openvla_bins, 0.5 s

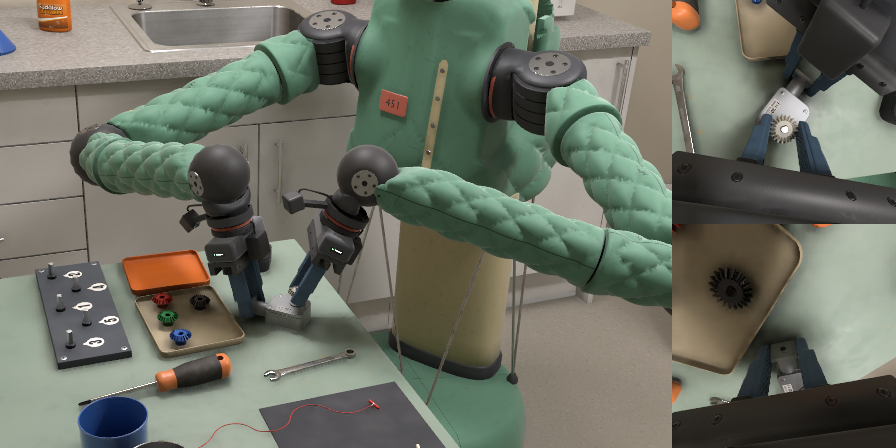R -128 120 1434, 19 92 34, 34 -39 86, 30. L -55 100 1415, -48 81 34, -9 -43 90, 30. Camera 747, 4 -90 -43

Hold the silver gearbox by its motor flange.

128 125 127 129 128 128 122 134 109 119 128 128 128 111
